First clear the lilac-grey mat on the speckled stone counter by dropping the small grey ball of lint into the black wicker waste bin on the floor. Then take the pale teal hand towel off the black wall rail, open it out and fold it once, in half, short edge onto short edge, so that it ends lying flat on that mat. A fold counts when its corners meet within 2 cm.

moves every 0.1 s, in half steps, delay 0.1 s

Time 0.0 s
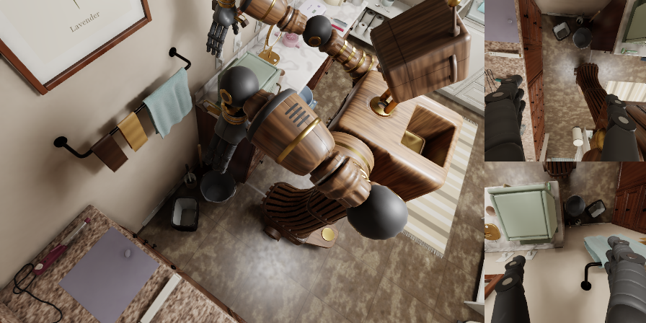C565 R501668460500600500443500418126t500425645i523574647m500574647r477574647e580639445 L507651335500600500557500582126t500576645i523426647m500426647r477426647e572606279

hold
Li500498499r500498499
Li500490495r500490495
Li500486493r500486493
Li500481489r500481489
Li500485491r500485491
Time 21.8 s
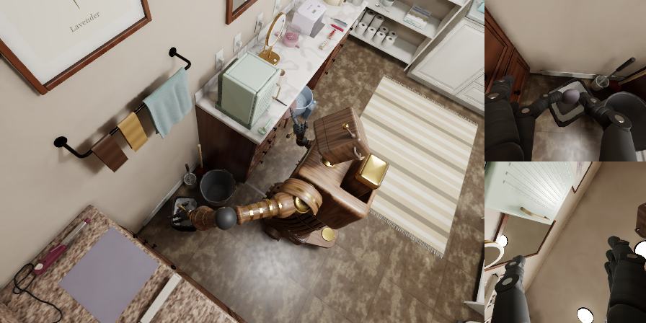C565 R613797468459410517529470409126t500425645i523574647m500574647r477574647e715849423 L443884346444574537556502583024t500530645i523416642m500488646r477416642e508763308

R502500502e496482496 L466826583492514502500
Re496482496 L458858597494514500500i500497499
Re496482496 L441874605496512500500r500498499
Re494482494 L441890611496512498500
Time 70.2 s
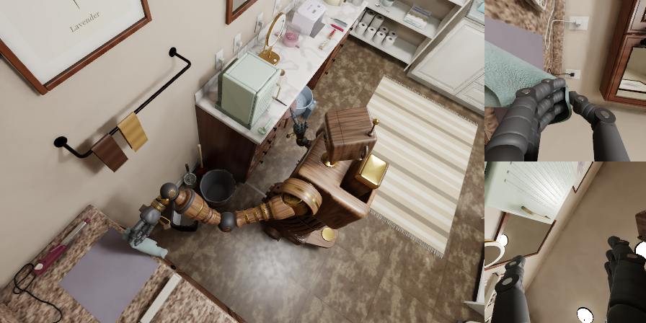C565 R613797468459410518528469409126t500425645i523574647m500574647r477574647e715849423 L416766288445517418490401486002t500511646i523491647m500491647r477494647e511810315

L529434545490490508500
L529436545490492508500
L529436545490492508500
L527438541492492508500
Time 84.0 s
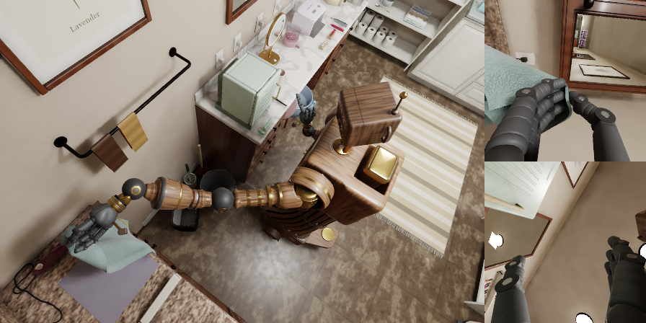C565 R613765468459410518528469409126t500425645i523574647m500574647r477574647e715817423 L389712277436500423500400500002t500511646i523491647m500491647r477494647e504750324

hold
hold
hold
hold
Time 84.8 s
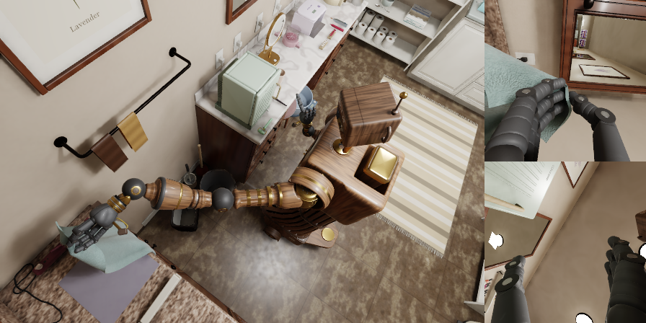C565 R613765468459410518528469409126t500425645i523574647m500574647r477574647e715817423 L389713277436500423500400500002t500511646i523491647m500491647r477494647e504750324

hold
hold
hold
hold
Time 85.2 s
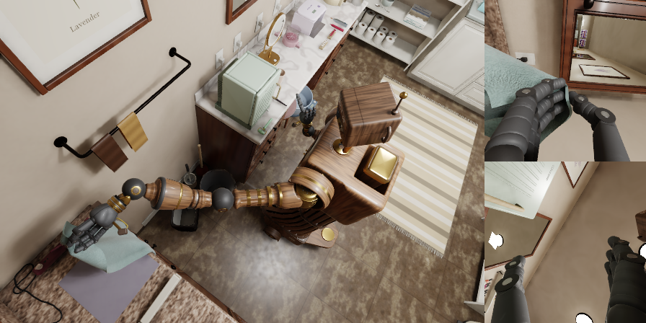C565 R613765468459410518528469409126t500425645i523574647m500574647r477574647e715817423 L389713277436500423500400500002t500511646i523491647m500491647r477494647e504750324

hold
hold
hold
hold
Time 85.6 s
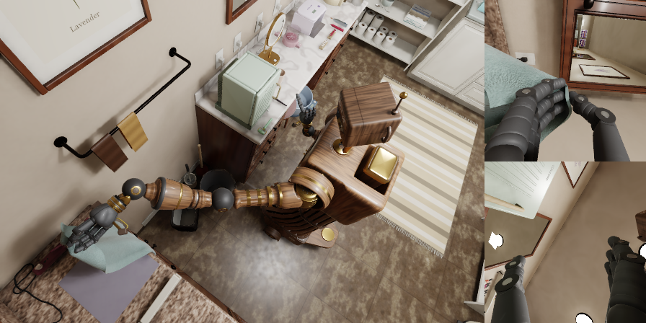C565 R613765468459410518528469409126t500425645i523574647m500574647r477574647e715817423 L389713277436500423500400500002t500511646i523491647m500491647r477494647e504750324

hold
hold
hold
hold
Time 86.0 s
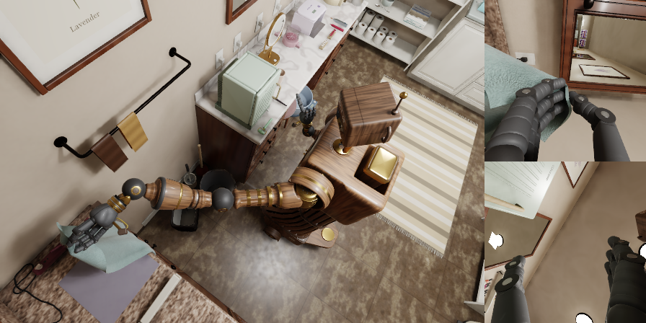C565 R613765468459410518528469409126t500425645i523574647m500574647r477574647e715817423 L389713277436500423500400500002t500511646i523491647m500491647r477494647e504750324

hold
hold
hold
hold
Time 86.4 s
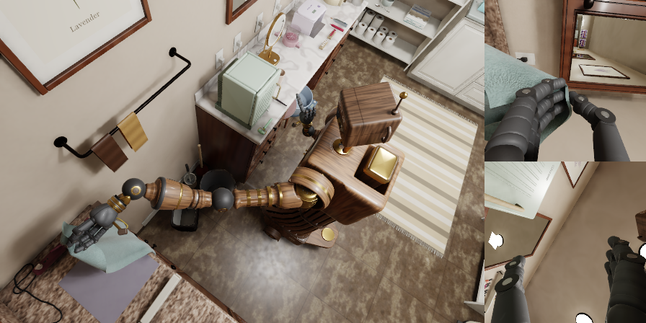C565 R613765468459410518528469409126t500425645i523574647m500574647r477574647e715817423 L389713277436500423500400500002t500511646i523491647m500491647r477494647e504750324

hold
hold
hold
hold
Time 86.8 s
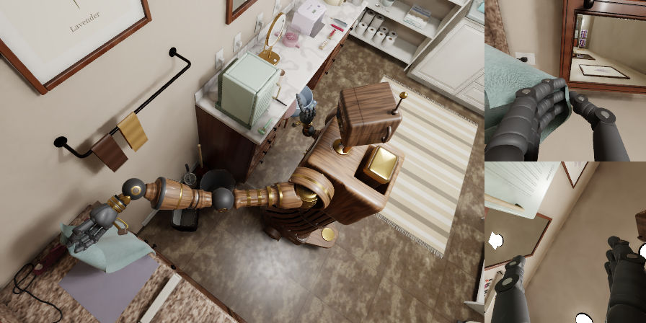C565 R613765468459410518528469409126t500425645i523574647m500574647r477574647e715817423 L389713277436500423500400500002t500511646i523491647m500491647r477494647e504750324

hold
hold
hold
hold
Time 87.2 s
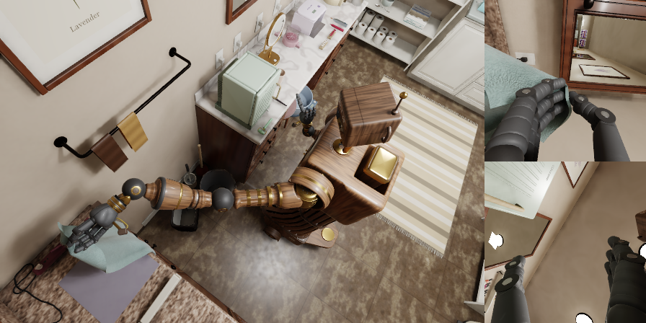C565 R613765468459410518528469409126t500425645i523574647m500574647r477574647e715817423 L389713277436500423500400500002t500511646i523491647m500491647r477494647e504750324

hold
hold
hold
hold
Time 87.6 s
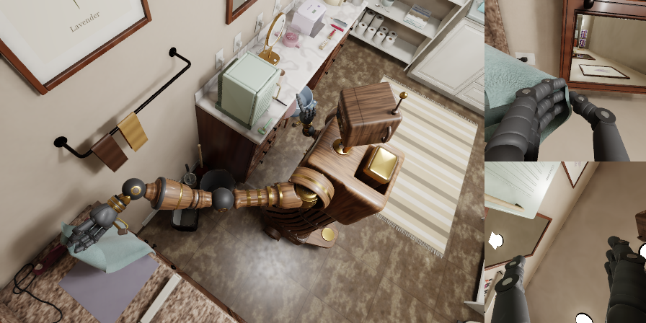C565 R613765468459410518528469409126t500425645i523574647m500574647r477574647e715817423 L389713277436500423500400500002t500511646i523491647m500491647r477494647e504750324

L512502490500494500500
L524506478500490500500
L533512471500488500500
L537514467500486500500
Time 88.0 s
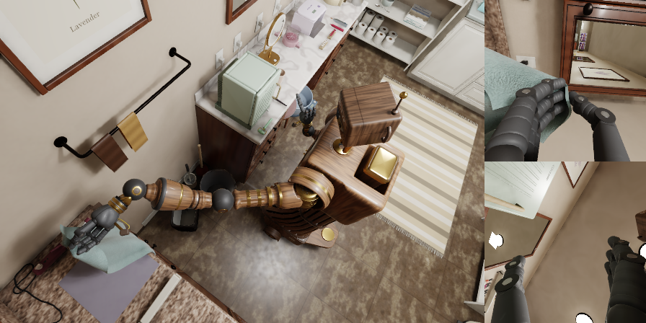C565 R613765468459410518528469409126t500425645i523574647m500574647r477574647e715817423 L392713275439500421500400500002t500511646i523491647m500491647r477494647e504752323

L533516463500488500500
L527516458500492500500
L517520456500498500500
L505524452500504500500
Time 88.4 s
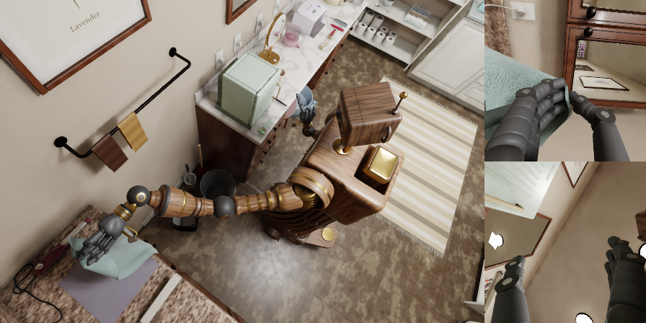C565 R613765468459410518528469409126t500425645i523574647m500574647r477574647e715817423 L399717267445500416500400500002t500511646i523491647m500491647r477494647e506758317

L489524454500510500500
L479524456500514500500
L475524460500518500500
L473524459500520498500
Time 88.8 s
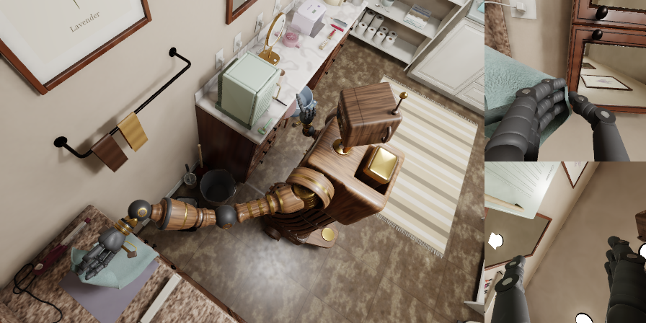C565 R613765468459410518528469409126t500425645i523574647m500574647r477574647e715817423 L397722257440500420500400500002t500511646i523491647m500491647r477494647e508761308

L473524459500520498500
L473524459500520498500
L471524461500522500500
L473524463500524500500
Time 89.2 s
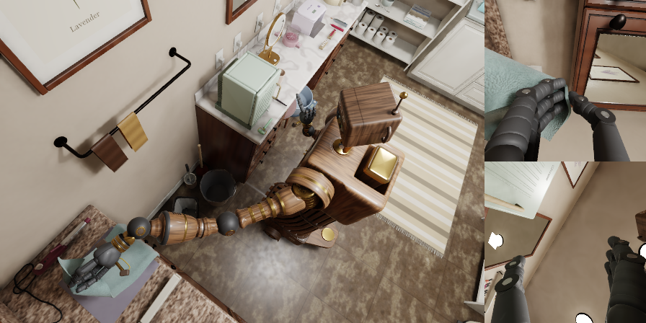C565 R613765468459410518528469409126t500425645i523574647m500574647r477574647e715817423 L391728248429501429499400500002t500511646i523491647m500491647r477494647e510760301

L477522466500522500500
L481516472500520502500
L490508486500512502500
L498502496
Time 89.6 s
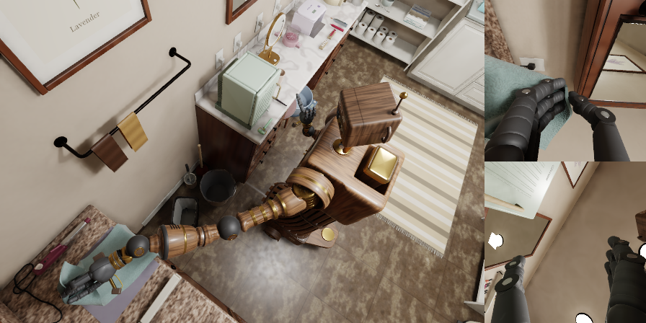C565 R613765468459410518528469409126t500425645i523574647m500574647r477574647e715817423 L385733241419500442500400500002t500511646i523491647m500491647r477494647e512757297

hold
hold
hold
hold
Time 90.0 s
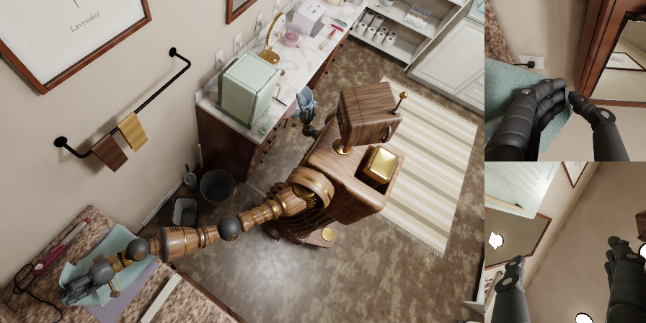C565 R613765468459410518528469409126t500425645i523574647m500574647r477574647e715817423 L384733240418500443500400500002t500511646i523491647m500491647r477494647e512756296

hold
hold
hold
hold
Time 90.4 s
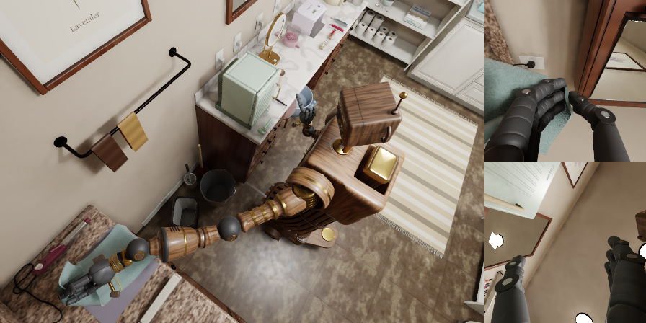C565 R613765468459410518528469409126t500425645i523574647m500574647r477574647e715817423 L384733240418500443500400500002t500511646i523491647m500491647r477494647e512756296

hold
hold
hold
hold
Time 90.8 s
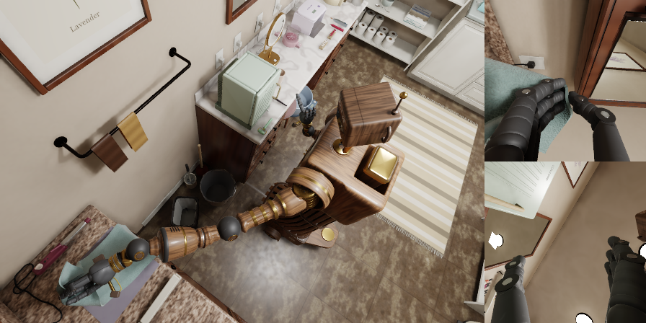C565 R613765468459410518528469409126t500425645i523574647m500574647r477574647e715817423 L384733240418500443500400500002t500511646i523491647m500491647r477494647e512756296

hold
hold
hold
L500490498500502502500
L500480498498502504500
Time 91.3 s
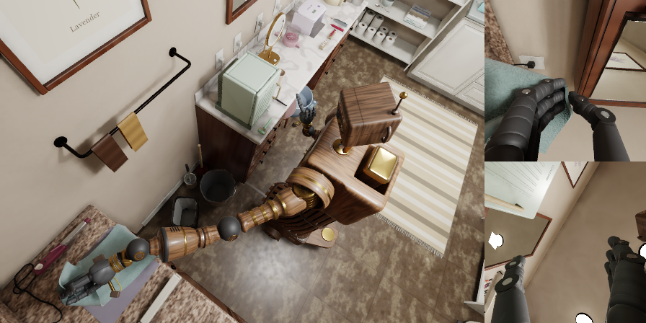C565 R613765468459410518528469409126t500425645i523574647m500574647r477574647e715817423 L384733240418500443500400500002t500511646i523491647m500491647r477494647e512756296

L502472496498502504500
L502472498498502504500
L500472498498502504500
L500472498498502504500
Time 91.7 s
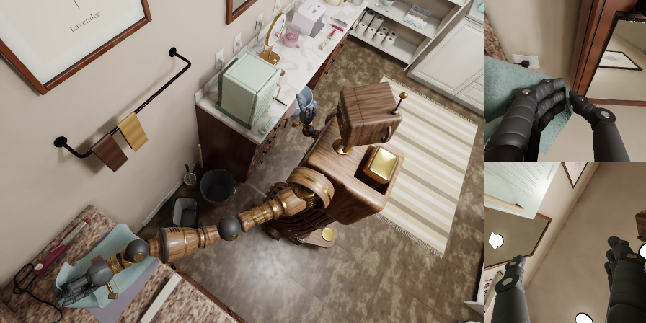C565 R613765468459410518528469409126t500425645i523574647m500574647r477574647e715817423 L384728240417497445503400501002t500511646i523491647m500491647r477494647e512754296

L500472498498502502500
L500472496498502502500
L500474496498502504500
L500476498
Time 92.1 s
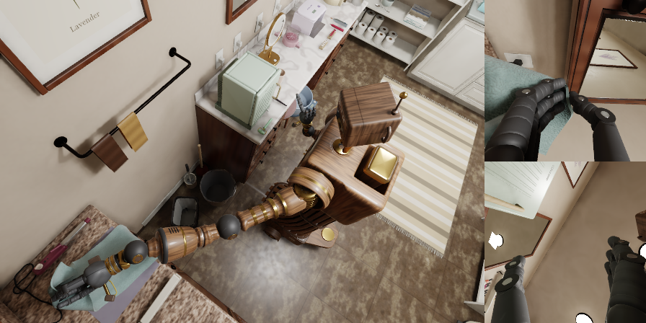C565 R613765468459410518528469409126t500425645i523574647m500574647r477574647e715817423 L384722239416495446505400503002t500511646i523491647m500491647r477494647e511750297

L500486500
hold
hold
hold
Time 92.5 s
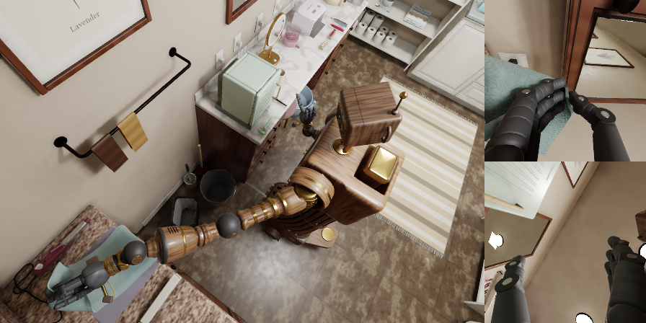C565 R613765468459410518528469409126t500425645i523574647m500574647r477574647e715817423 L384719239416493446506400503002t500511646i523491647m500491647r477494647e510748298

hold
hold
hold
hold
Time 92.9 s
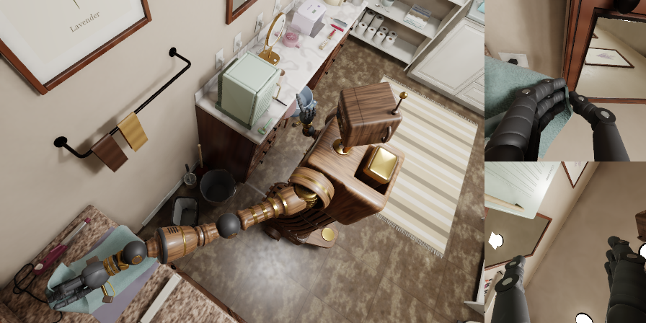C565 R613765468459410518528469409126t500425645i523574647m500574647r477574647e715817423 L384719239416493446506400503002t500511646i523491647m500491647r477494647e510748298

hold
hold
hold
hold
